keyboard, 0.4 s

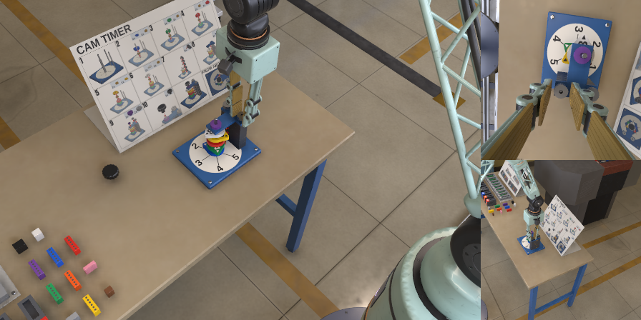R 50 912 824, 0 100 0, -68 0 73, 33. Camera 1860, 4 80 59, 100 -5 0

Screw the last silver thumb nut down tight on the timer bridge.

> q35
